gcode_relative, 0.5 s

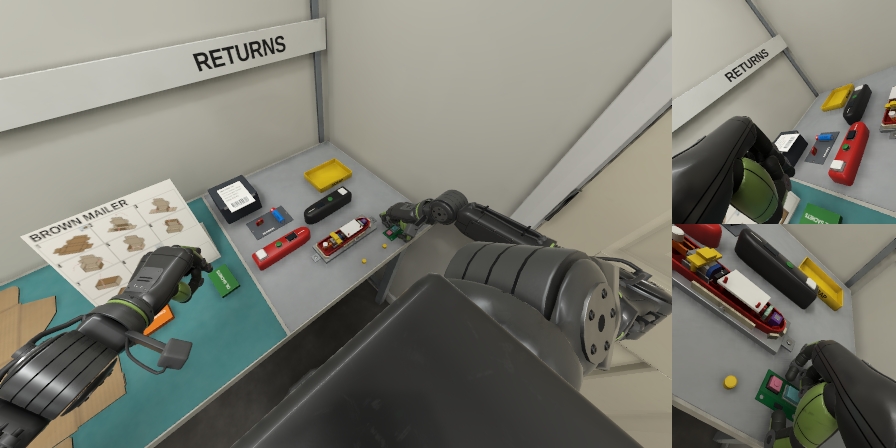R 312 -463 -4, 0 2 -100, 100 1 0, 24, tips 16 19 107, 18 71 108, 7 45 62, -10 43 56, -22 42 51. L 405 15 180, 34 -35 -88, -63 61 -48, 0, tips 21 -44 80, 17 -47 124, 6 -44 74, -10 -40 66, -22 -38 60. Base. Head -39 52. Camera 80 -48 594, 49 -39 -78, -62 -78 0

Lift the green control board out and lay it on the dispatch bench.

T1 G91 G1 X0.7 Y0.0 Z7.2 A0.0 B0.0 C0.0 S37.4
T1 M100 (thumb) -0.6 -6.0 2.7
T1 M100 (index) -1.9 3.4 -0.5
T1 M100 (middle) 0.0 -0.4 10.6
T1 M100 (ring) 0.5 -3.2 8.0
T1 M100 (little) -0.7 -1.1 6.0
T2 G91 G1 X0.3 Y0.3 Z-0.1
